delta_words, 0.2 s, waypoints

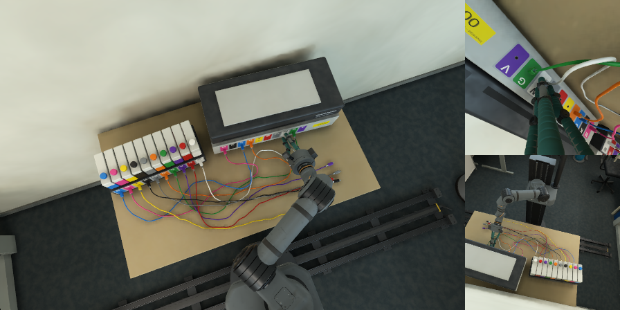R 245 1234 429, -24 50 83, 14 86 -48, 15. Base. Camera 1303, -1 96 27, 100 1 0

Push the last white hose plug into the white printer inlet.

R near 2 tipaway 0 open 12 B500501500
